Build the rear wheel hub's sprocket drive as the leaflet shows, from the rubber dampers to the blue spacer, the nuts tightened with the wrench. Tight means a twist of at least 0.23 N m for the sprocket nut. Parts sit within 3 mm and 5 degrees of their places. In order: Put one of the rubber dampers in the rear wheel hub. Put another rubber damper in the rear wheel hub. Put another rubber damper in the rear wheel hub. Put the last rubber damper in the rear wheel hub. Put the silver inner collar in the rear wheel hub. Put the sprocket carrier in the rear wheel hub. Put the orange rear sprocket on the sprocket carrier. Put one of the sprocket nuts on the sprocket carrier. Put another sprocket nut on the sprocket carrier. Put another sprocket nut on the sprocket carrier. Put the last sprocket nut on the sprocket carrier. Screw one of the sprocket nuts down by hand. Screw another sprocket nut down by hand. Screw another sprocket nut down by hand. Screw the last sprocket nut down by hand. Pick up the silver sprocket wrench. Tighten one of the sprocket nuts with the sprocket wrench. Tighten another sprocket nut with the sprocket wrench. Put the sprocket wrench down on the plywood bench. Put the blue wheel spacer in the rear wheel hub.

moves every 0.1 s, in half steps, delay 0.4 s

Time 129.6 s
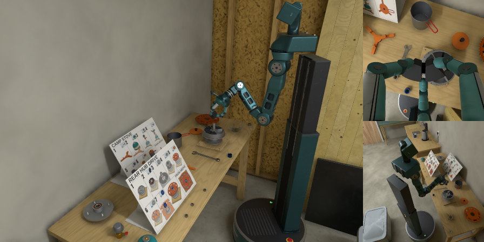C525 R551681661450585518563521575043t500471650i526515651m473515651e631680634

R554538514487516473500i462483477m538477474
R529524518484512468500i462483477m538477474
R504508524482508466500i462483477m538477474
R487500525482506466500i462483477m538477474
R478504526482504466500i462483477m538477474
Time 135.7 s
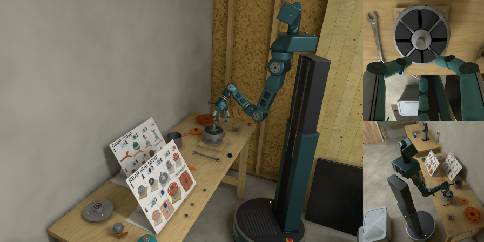C525 R564699677492600505588505547048t500468652i528516652m472516652e624678643

R529540523514524522500
R529538527512526523500
R529530533511528521500t500499500
R530520542512530519500
R530508552511532517500
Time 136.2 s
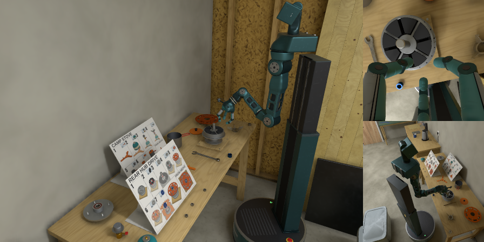C525 R572705682474594521594520527047t500469652i527516652m473516653e640680627

R530498561511532515500
R532488571507532512500
R536480580505534511500
R541478587501536508500
R545482587500536506500
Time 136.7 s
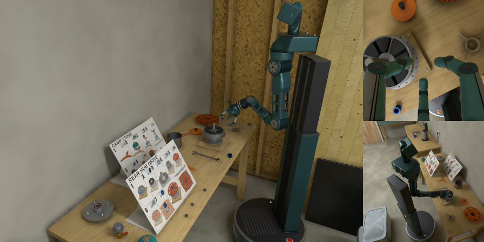C525 R580709696466586538593536503048t500468652i528516652m472516653e645679616

R551490585498536505500
R554500582493536503500
R555510579490536502500
R556518572488536503500
R557524565486534502500
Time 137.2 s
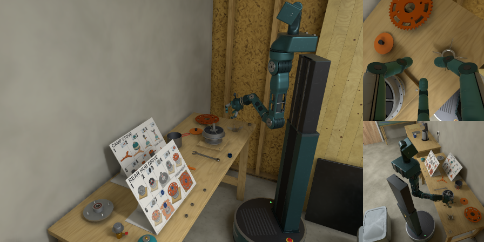C525 R592705719474583549586543473048t500468652i528516652m472516653e640680624

R557528559483532501500
R557530552480530500500
R554532547480530500500
R552532541478530500500
R553532539476528499500
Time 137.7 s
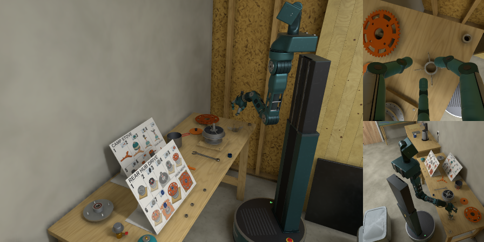C525 R608710738487589544571539441048t500468652i528516652m472516653e637680639

R553532534476528499500
R552532532476528499500
R553536528476526499500
R550540527476524499500
R547544524478524498500
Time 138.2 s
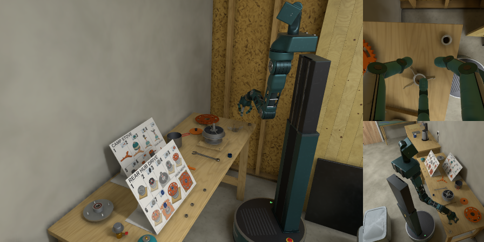C525 R623720749496597525551524417048t500468652i528516652m472516653e638676655

R540546518480520500500
R528542510487514499500
R515532505493508499500
R504518500
hold
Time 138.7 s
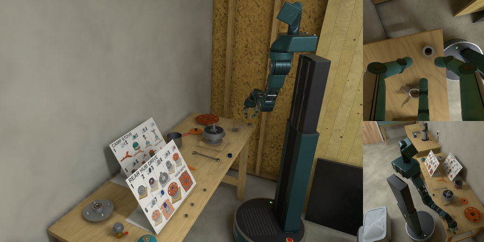C525 R637731756499600503531503405048t500468652i528516652m472516653e640669671

hold
hold
R501514502
R501528502
R500536500
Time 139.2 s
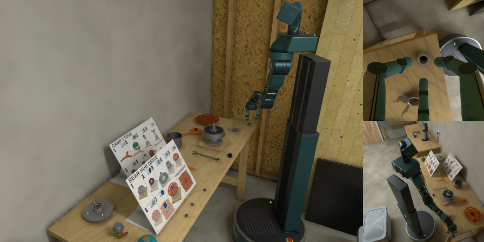C525 R638736756500600500527500404048t500468652i528516652m472516653e641667674

R500540500
R498536501
R500526500
R500514500
hold
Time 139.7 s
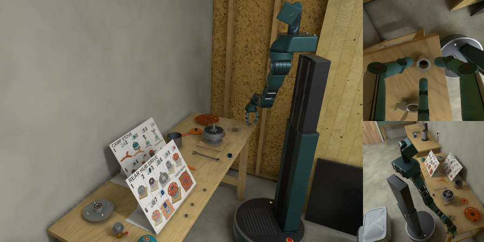C525 R638744756500600500527500404048t500468652i528516652m472516653e641666676

hold
Rt500503500i498499500m503498500
Rt500508500i493496500m508495500
Rt500512500i490494500m511494500
Rt500505500i496498500m502499499
Rt500509496i489494495m512493494
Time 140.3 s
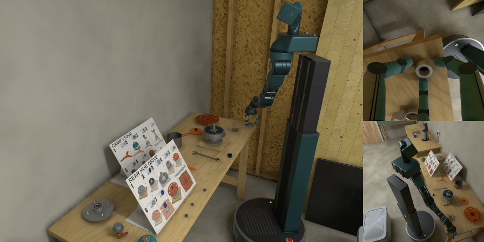C525 R638747756500600500527500404047t500468652i528516652m472516653e641665678

Rt500519490i476486486m525486485
Rt500526486i468482479m533481478
Rt500526485i467481476m534481476
Rt500527485i466481475m534480475
Rt500527484i466480474m535480473
